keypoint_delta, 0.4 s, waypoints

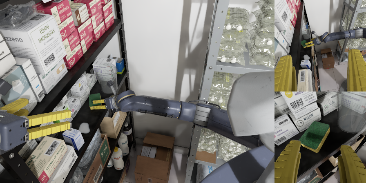R -223 762 816, -61 54 58, 78 26 57, 85. L -252 375 374, 32 48 81, 93 -1 -36, 110. Camera 805, -4 65 76, 100 6 0

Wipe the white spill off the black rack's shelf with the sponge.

R481471534516528501518523483 L500500500500500500500500500
